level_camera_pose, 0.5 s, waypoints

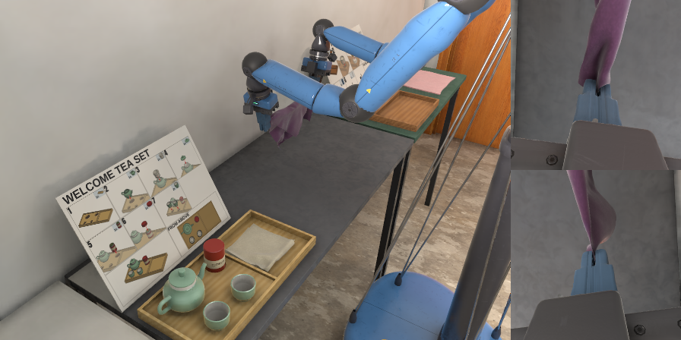R 206 684 1598, -14 97 -22, -82 1 57, 2. L 34 685 1341, 15 97 22, 83 0 -56, 3. Base. Camera 863, 0 54 84, 100 -1 0
R552671650486597478418501557002 L509671585515597522583500444003 B500500500

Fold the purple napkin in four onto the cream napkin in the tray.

R575683634486597479418500557004 L531683570514597521583500444005
